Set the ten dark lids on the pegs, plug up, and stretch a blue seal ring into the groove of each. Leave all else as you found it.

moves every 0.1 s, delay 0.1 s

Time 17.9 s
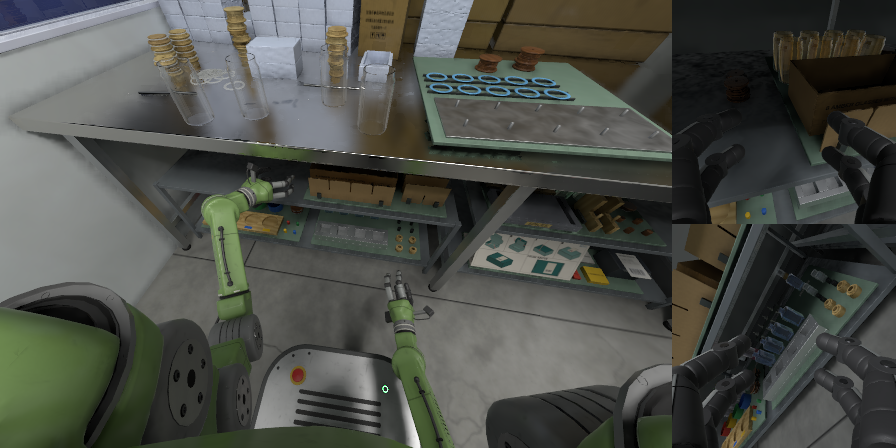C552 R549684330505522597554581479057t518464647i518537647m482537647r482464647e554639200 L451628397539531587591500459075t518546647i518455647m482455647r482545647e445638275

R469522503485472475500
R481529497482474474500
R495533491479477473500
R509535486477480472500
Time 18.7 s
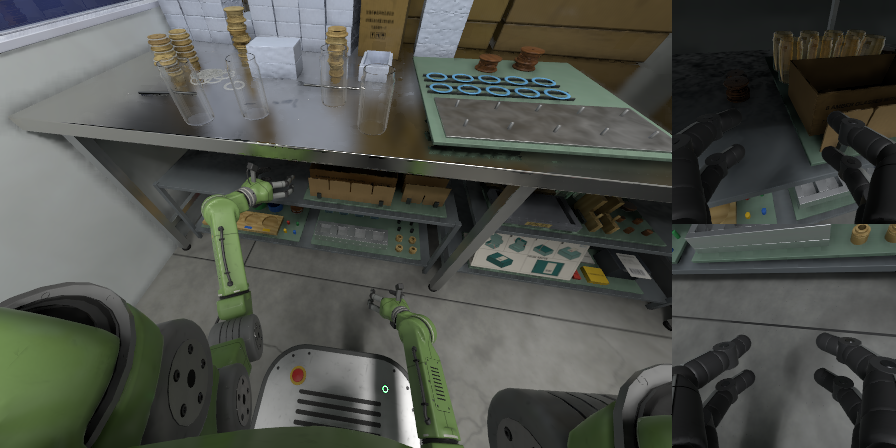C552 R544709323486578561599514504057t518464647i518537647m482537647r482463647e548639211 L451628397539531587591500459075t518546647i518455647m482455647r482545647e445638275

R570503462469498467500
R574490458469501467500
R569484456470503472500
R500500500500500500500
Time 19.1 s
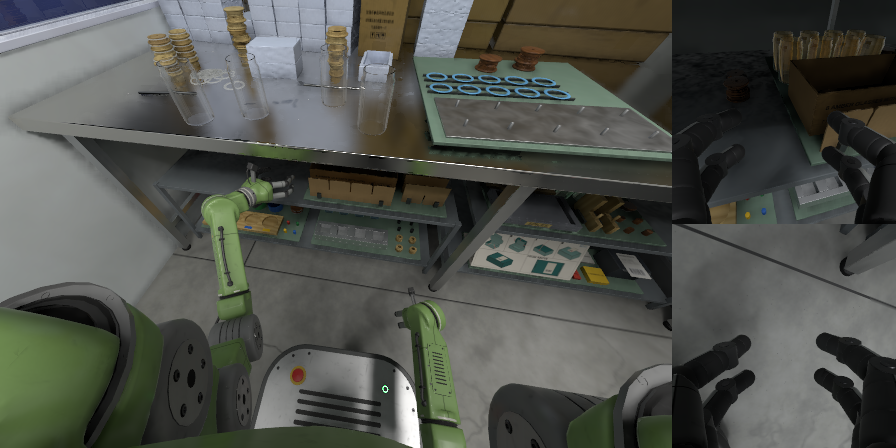C552 R573712307524594523595472513057t518464647i518537647m482537647r482463647e547638217 L450628397539531587591500459075t518546647i518455647m482455647r482545647e445638275

hold
hold
hold
hold
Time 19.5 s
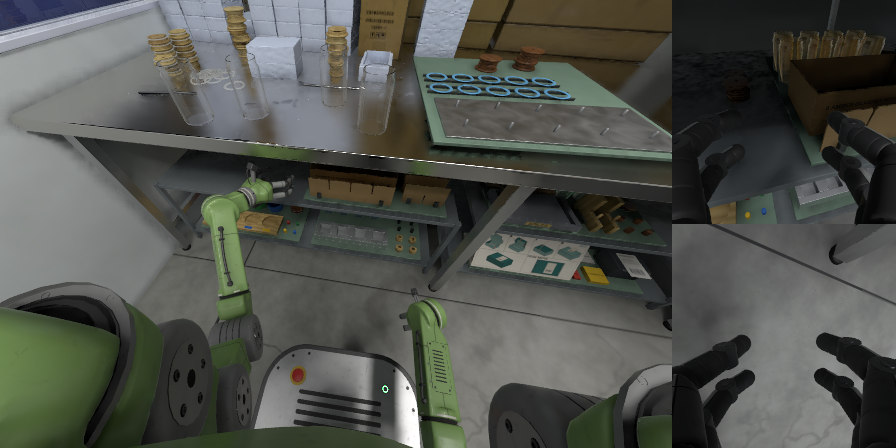C552 R574712306525594522595472513057t518463647i518537647m482537647r482463647e547638218 L450628397539531587591500459075t518546647i518455647m482455647r482545647e445638275

hold
hold
Re500507498 Le500499500
hold
hold
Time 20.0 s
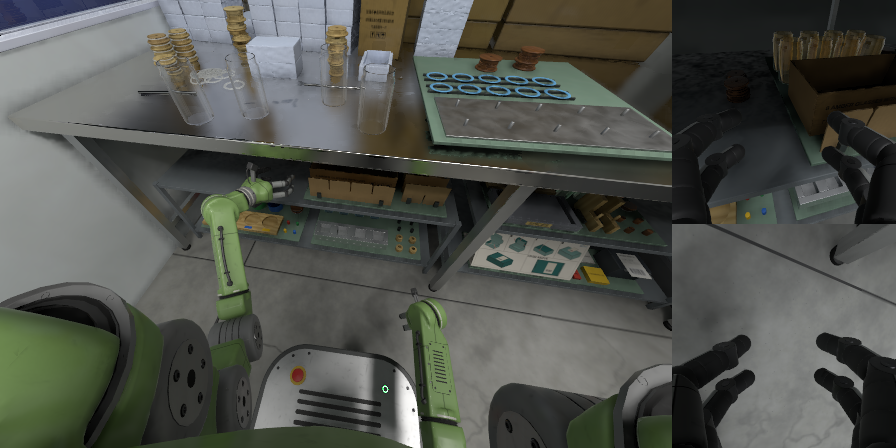C552 R573712306525594523595472513057t518463647i518537647m482537647r482463647e547638217 L451627397539531587591500459075t518546647i518455647m482455647r482545647e445637274

R506490520493495506500 L482509506499504500500
R513481539487490512500 L463520511498508501500
R520474547484485514500 L454525515498510501500
R499500499500499500500 L509496496500498499500
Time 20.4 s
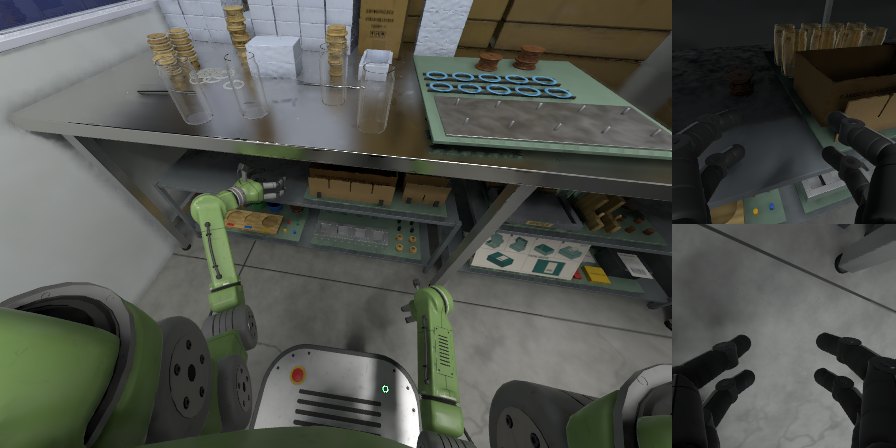C552 R574710311519597518596478518057t518463647i518537647m482537647r482463647e547640225 L441633400545533583588500452075t518546647i518455647m482455647r482545647e441636278

hold
L520487492
hold
hold
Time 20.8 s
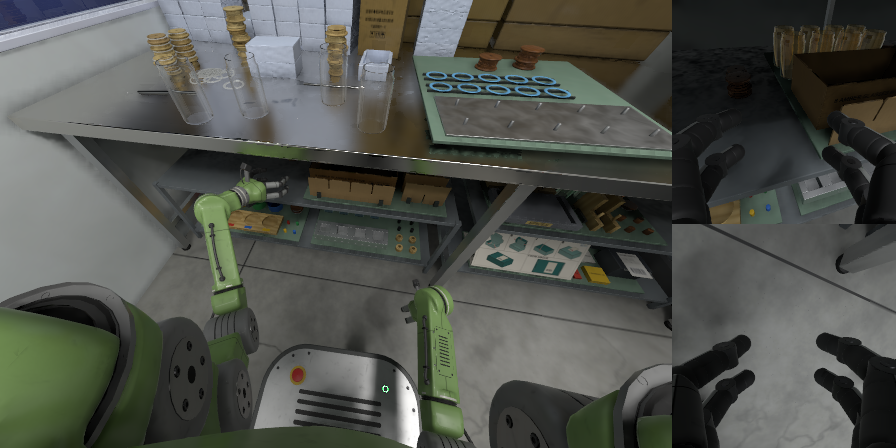C552 R574709312519596519596478519057t518463647i518537647m482537647r482463647e547640225 L446630399542532585590499456075t518546647i518455647m482455647r482545647e442636277

R503495507498499502500 L500499499
R507490514496498504500
R508487518495498505500
R508488517494498505500
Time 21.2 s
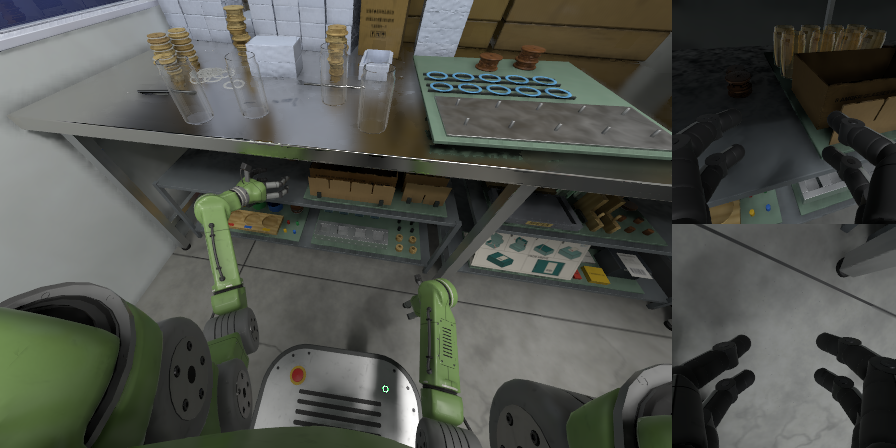C552 R576707315515598515596482521057t518463647i518537647m482537647r482463647e548640229 L446630399542532585590499455075t518546647i518455647m482455647r482545647e443636277

R508488518494497505500
R508488518494497505500
R509488517495498505500
R508488517495498505500
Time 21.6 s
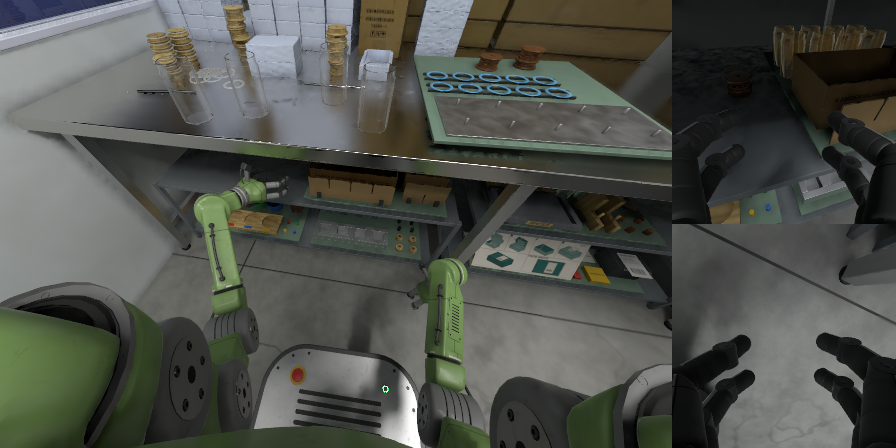C552 R579702322508599507596491526057t518463647i518537647m482537647r482463647e551639242 L446630399542532585590499455075t518546647i518455647m482455647r482545647e443636277

R508488517495497505500
R508489516495497505500
R505492510
R502496504499500501500
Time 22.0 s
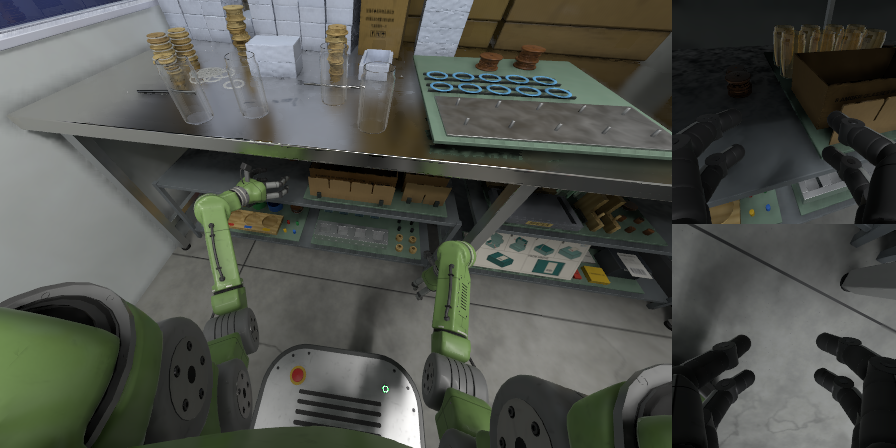C552 R582698329501600501595499530057t518463647i518537647m482537647r482463647e556636255 L446630399542532585590499455075t518546647i518455647m482455647r482545647e443636277

R500499500499500500500
hold
hold
R517497491501493500500 L486506504500503501500
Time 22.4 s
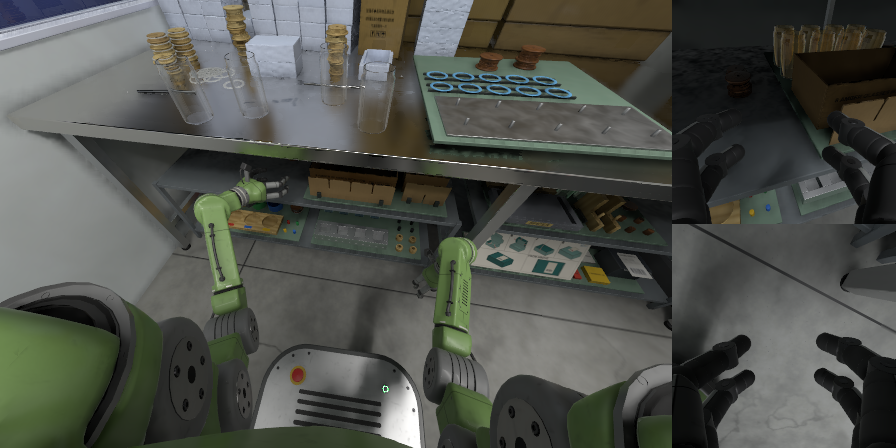C552 R582697329500600499595500530057t518463647i518537647m482537647r482463647e557635257 L446630399542532585590499455075t518546647i518455647m482455647r482545647e443636277

R534493482500485500500 L472514508499506501500
R541491477500482500500 L465518511499507501500
R541491477500482500500 L468516510499506501500
R541492477500482500500 L479509506500504501500
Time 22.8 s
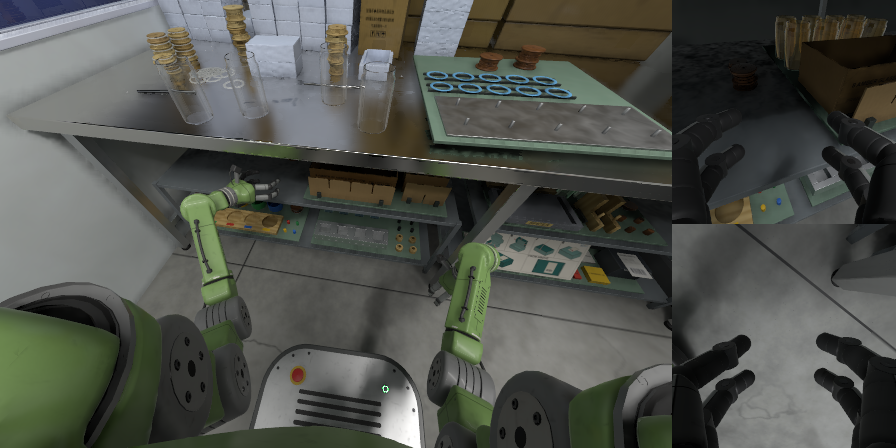C552 R595695322500600500588500548057t518463647i518537647m482537647r482463647e559635255 L435636402549534581586500448075t518546647i518455647m482455647r482545647e437634282

R541491477500481500500
R540492474500481499500
R538493472499482499500
R537494469499482499500
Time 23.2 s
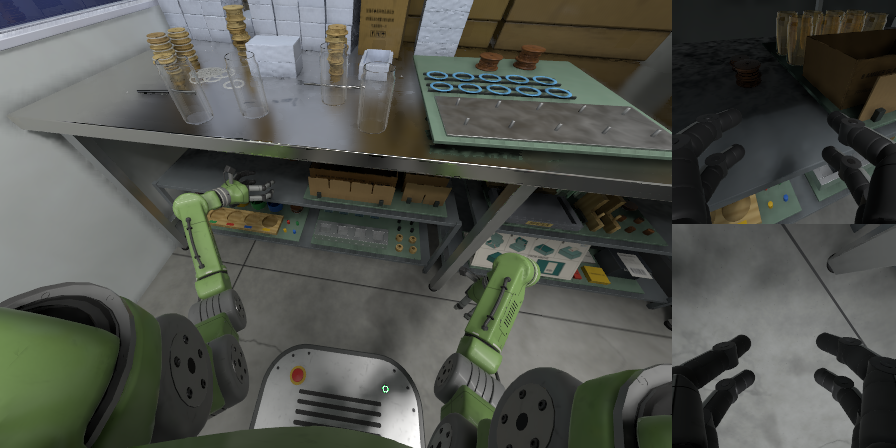C552 R612691312500600500572500570057t518463647i518537647m482537647r482463647e563635253 L432638403550534579584501446075t518546647i518455647m482455647r482545647e434632286

R535495468500482500500
R532497464500482500500e507506493 Le500499500
R528498461499482499500
R522500457499483499500
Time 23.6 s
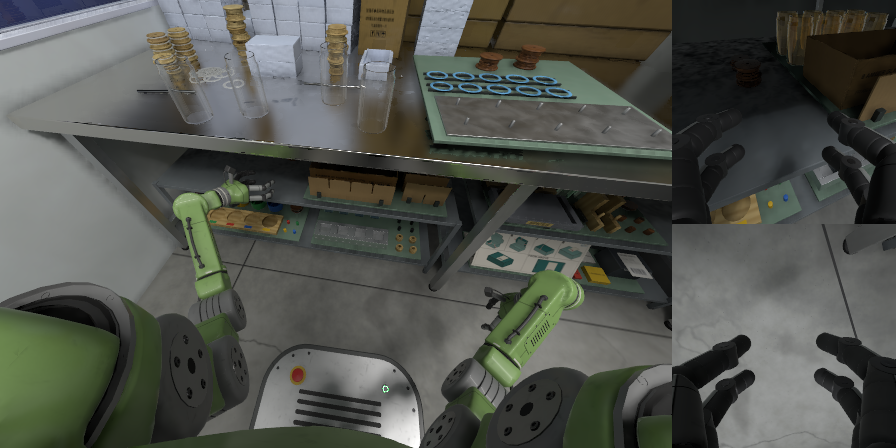C552 R626690298499600500551500586057t518463647i518537647m482537647r482463647e566636251 L432637403550534579584500446075t518546647i518455647m482455647r482545647e434632286

R517502455500485500500
R510506453500486500500 L500500499
R505507452499487499500
R500509452499489499500
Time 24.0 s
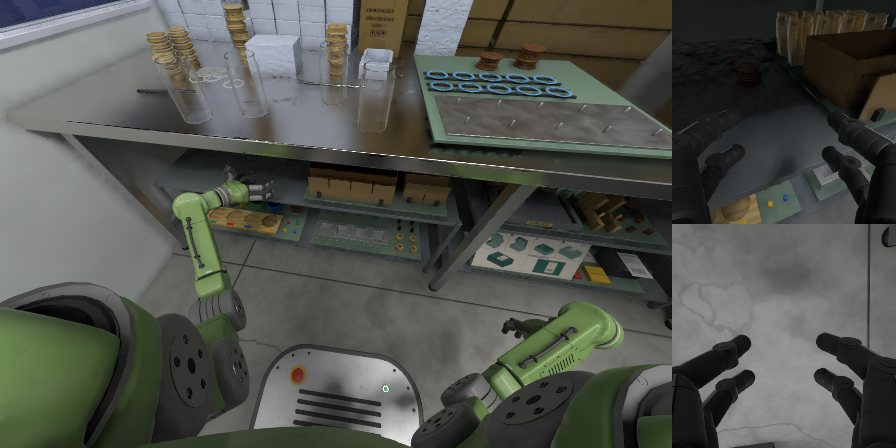C552 R633691279500600501531499595057t518463647i518537647m482537647r482463647e565638246 L432637403550534579584500446075t518546647i518455647m482455647r482545647e434632286

R497510453499490500500
R493511453499491500500
R490511453499492500500
R489512454500493500500
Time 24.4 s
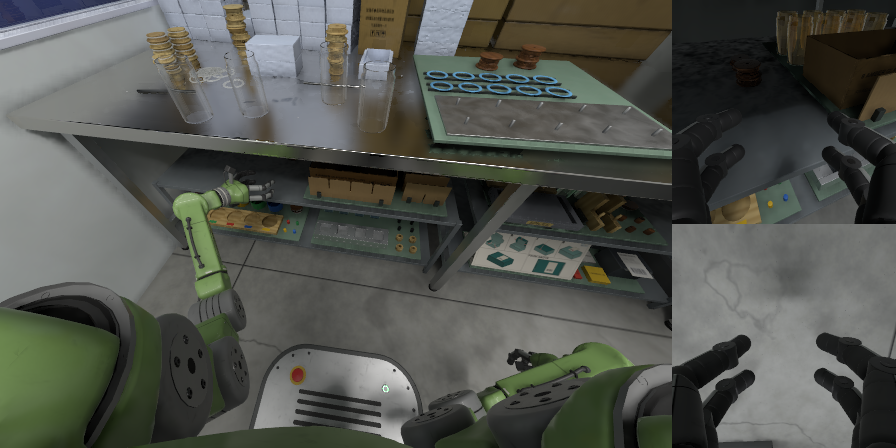C552 R631695259500600500518500598057t518463647i518537647m482537647r482463647e558641240 L432637403550534579584500446075t518546647i518455647m482455647r482545647e434632286

R489512454500493500500
R489512454499492500500
R489511457499493500500
R493508473499496500500
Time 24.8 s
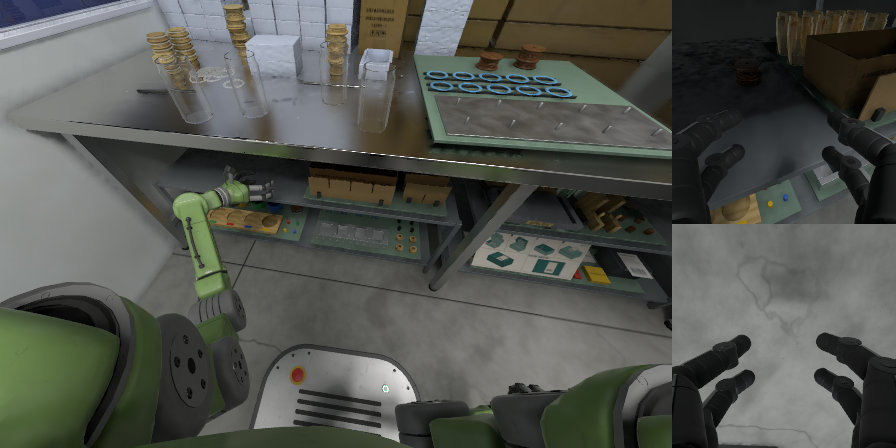C552 R627700241500600501507499600057t518463647i518537647m482537647r482463647e551642238 L432637403550534579584500446075t518546647i518455647m482455647r482545647e434632286

R497503489
hold
hold
hold
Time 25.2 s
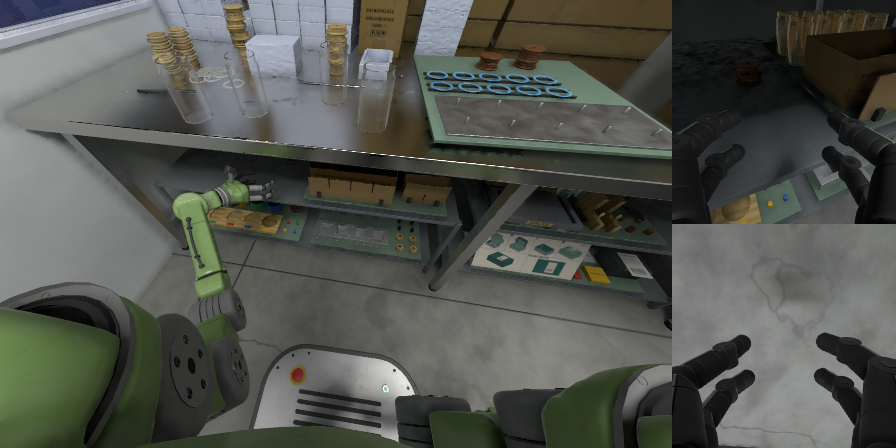C552 R625701236500600500505500600057t518463647i518537647m482537647r482463647e549643238 L432637403550534579584500446075t518546647i518455647m482455647r482545647e434632286

hold
B503500500
B513500500
B527500500
B542500501
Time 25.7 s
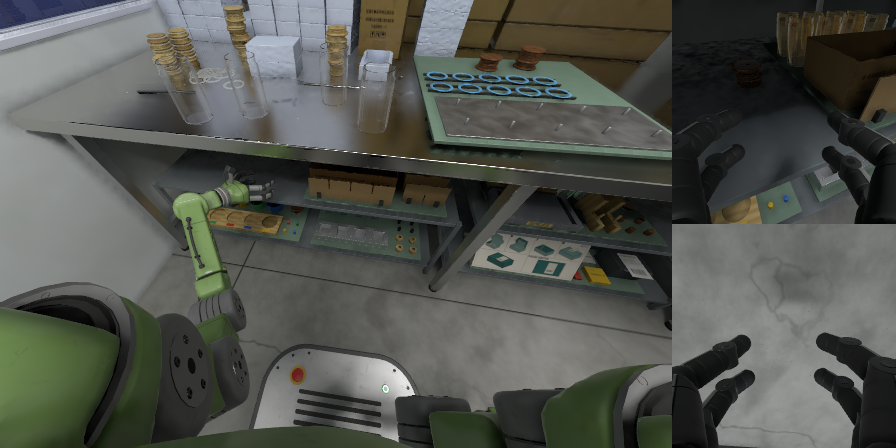C552 R625701237500600500505500600057t518463647i518537647m482537647r482463647e549643239 L432637404550534580584501446075t518546647i518455647m482455647r482545647e434632287

B552501501
B560501501
B563501500
B563500501
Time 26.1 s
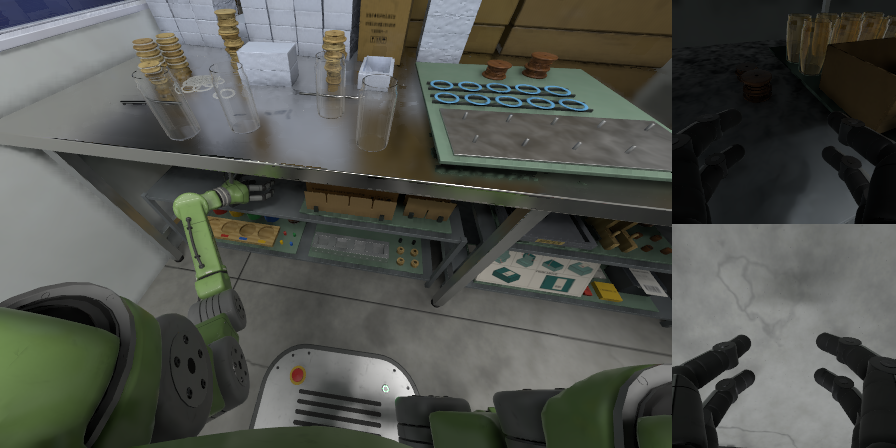C552 R625701236500600500505500600057t518463647i518537647m482537647r482463647e549643238 L432637403550534580584501446075t518546647i518455647m482455647r482545647e434632286

B560500501
B553501501
B542501500
B529500500
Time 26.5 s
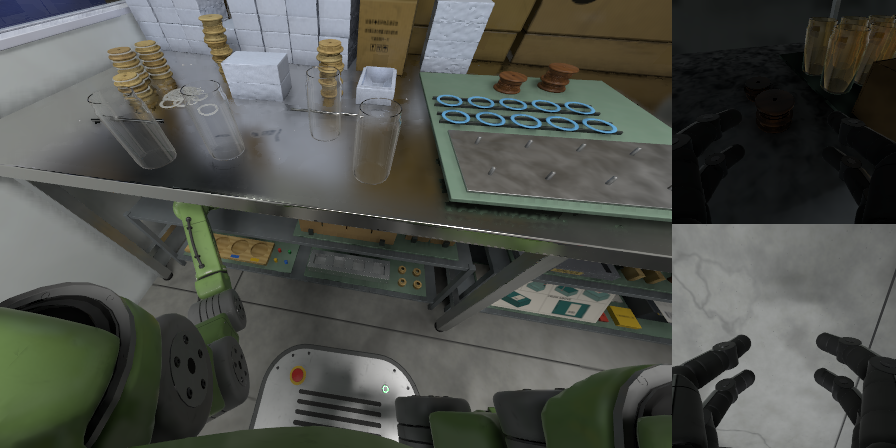C552 R625702235500600499505501600057t518463647i518537647m482537647r482463647e548643237 L432638403550534579584500446075t518546647i518455647m482455647r482545647e434631285

B514500500
hold
hold
hold
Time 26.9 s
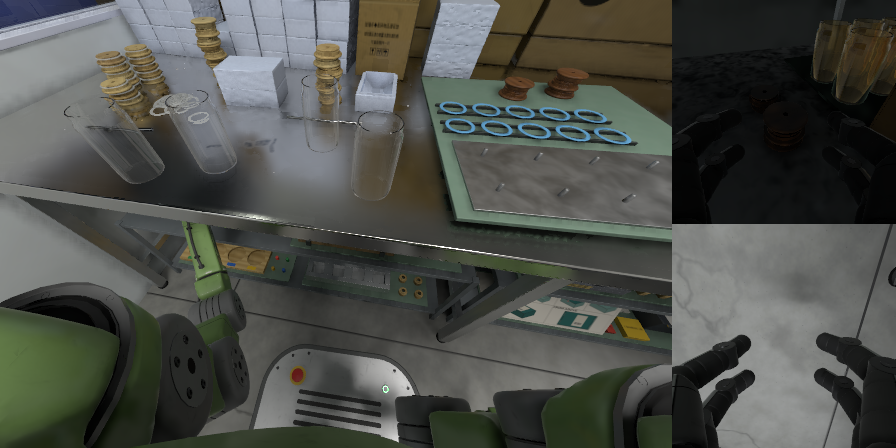C552 R625701235500600500505500600057t518463647i518537647m482537647r482463647e549643237 L432637403550534579584500446075t518546647i518455647m482455647r482545647e434632285

hold
hold
hold
hold
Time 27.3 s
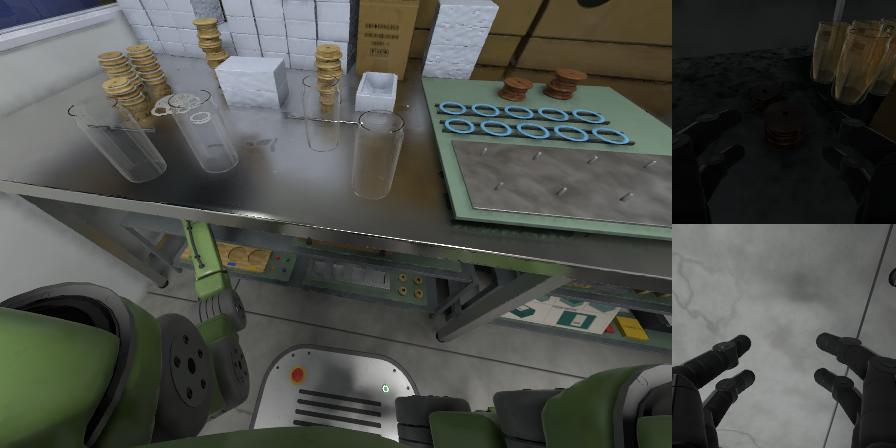C552 R625701236500600500505500600057t518463647i518537647m482537647r482463647e549643237 L432637403550534579584500446075t518546647i518455647m482455647r482545647e434632286

L506510509
L513520519
L517524525
L516520524500500500500
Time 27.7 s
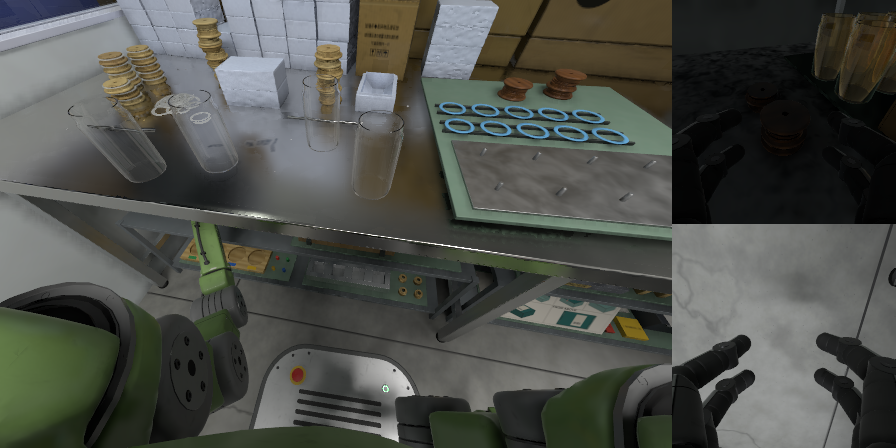C552 R625701236500600500505500600057t518463647i518537647m482537647r482463647e549643238 L435643408551534579584500446075t518546647i518455647m482455647r482545647e434631288

L514514521
L512509519
L512505518
L512503517
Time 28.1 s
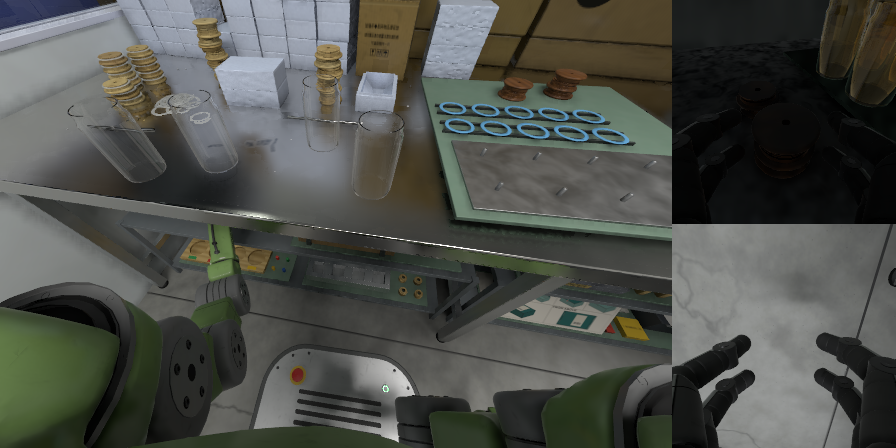C552 R625701236500600500505500600057t518463647i518537647m482537647r482463647e549643237 L441649417551534579584500446075t518546647i518455647m482455647r482545647e435629295

L508501511
hold
hold
Lt500498500i500503500m500503500r500497500
Lt500492500i500508500m500508500r500492500
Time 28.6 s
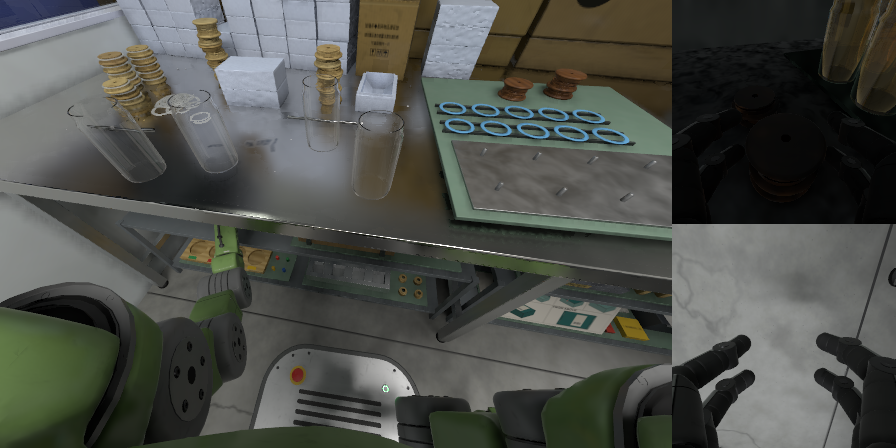C552 R625701236500600500505500600057t518463647i518537647m482537647r482463647e549643237 L443649421551534579584500446075t518546647i518455647m482455647r482545647e436627298

Lt500489500i500512500m500512500r500488500
Lt500488500i500512500m500512500r500488500
Lt500498500i500504500m500504500r500496500
Lt500498499i500506499m500507499r500492499
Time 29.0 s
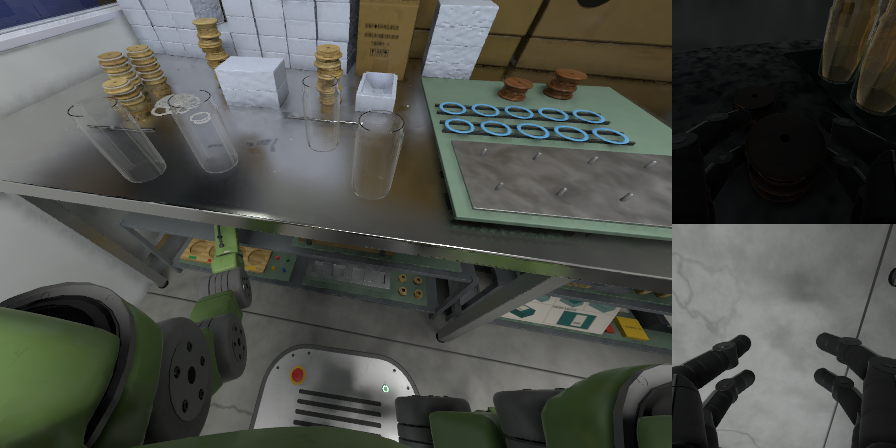C552 R625701236500600500505500600057t518463647i518537647m482537647r482463647e549643237 L443649421551534579584500446054t518535647i518465647m482464647r482537647e436628298

L500501499t500495498i500511497m500513497r500487497
Lt500492498i500513497m500515497r500484497
Lt500488498i500515497m500520496r500480496
hold
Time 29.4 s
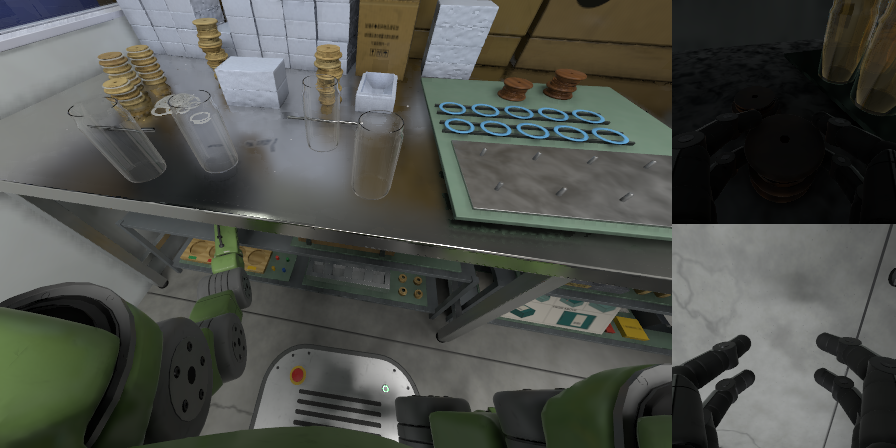C552 R625701236500600500505500600057t518463647i518537647m482537647r482463647e549643238 L443649421551534579584500446038t518530645i518475644m482466646r482534646e436628298

Lt500504502i500490503m500503501r500497501
Lt500508502m500504500r500496500
Lm500505500
L500501500r500494500
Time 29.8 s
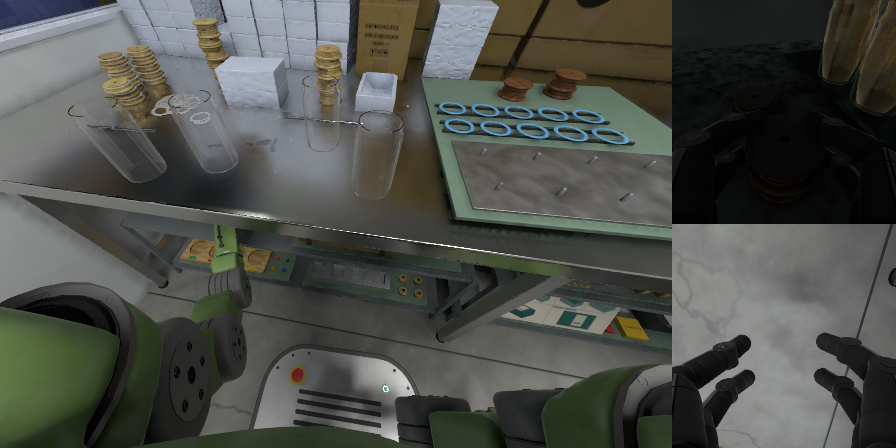C552 R625701236500600500505500600057t518463647i518537647m482537647r482463647e549643238 L443649421551534579584500446038t518528646i518474646m482465647r482535647e436628298

Lm500507499r500493499
hold
Lm500508499r500492499
Lm500509499r500491499
Lr500490499
L500500499m500510499
L500492499r500489499
L500484498m500511499r500488498
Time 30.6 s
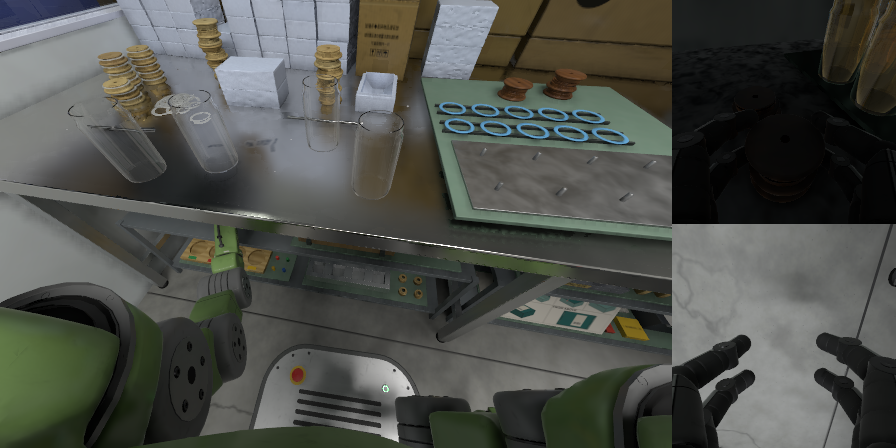C552 R625701236500600500505500600057t518463647i518537647m482537647r482463647e549643238 L443649421551534579584500446045t518531646i518469647m482466647r482535647e436627298

L499478493m500512498
L498481484r500487498
L496487474m500513498
L495493467m500514497r500486497
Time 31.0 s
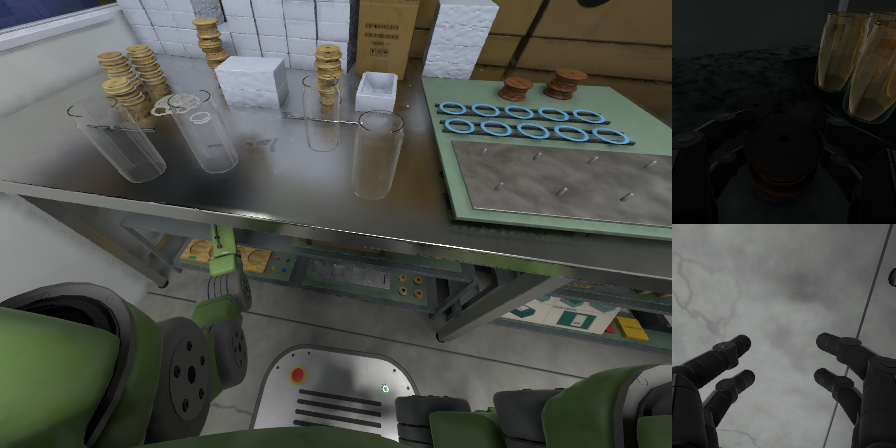C552 R625701236500600500505500600057t518463647i518537647m482537647r482463647e549643237 L443642418550534579584500446045t518531646i518469647m482466647r482534647e436628295

L495497463
L496497465m500515497r500485497
L497498478m500515497
Lm500516496
